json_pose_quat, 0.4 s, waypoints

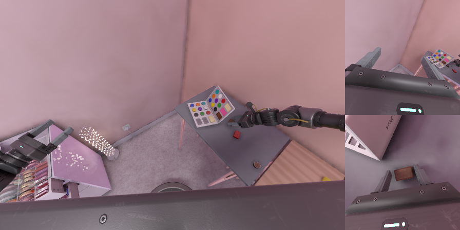R 531 -419 29, 47 43 -77, 68 -73 0, 62. L 392 435 255, 91 -41 -7, -40 -91 9, 110. Camera 124 -4 648, 61 -3 -79, -6 -100 0
{"right": {"position": [0.531, -0.419, 0.029], "rotation": [0.123, -0.877, -0.343, -0.314], "gripper": 0.062}, "left": {"position": [0.392, 0.435, 0.255], "rotation": [0.173, 0.721, -0.122, 0.660], "gripper": 0.110}}

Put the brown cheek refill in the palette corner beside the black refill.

{"right": {"position": [0.530, -0.418, 0.021], "rotation": [0.118, -0.881, -0.332, -0.316]}}
